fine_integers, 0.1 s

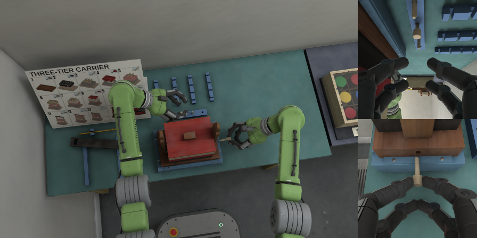R 483 -166 53, -1 59 -80, 100 0 0, 7, tips 18 -10 146, 18 12 146, -18 5 145, -18 -5 145. L 615 17 114, -8 -74 -67, 99 -10 0, 24, tips 18 20 147, 18 -20 147, -18 -20 147, -18 21 146. Base. Camera 268 68 1235, 26 -3 -96, -14 -99 -1
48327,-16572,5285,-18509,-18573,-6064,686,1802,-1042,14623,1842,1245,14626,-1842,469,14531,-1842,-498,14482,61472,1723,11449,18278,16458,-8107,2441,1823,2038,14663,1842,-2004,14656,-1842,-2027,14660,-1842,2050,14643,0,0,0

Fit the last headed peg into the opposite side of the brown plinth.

48320,-16537,5301,-18498,-18582,-6070,0,1813,1258,13375,1842,-2090,12753,-1842,-2465,12596,-1842,2394,12668,61362,1534,9965,18277,16459,-8106,2480,1824,2056,14668,1842,-2035,14665,-1842,-2047,14693,-1842,2082,14652,-3,0,2
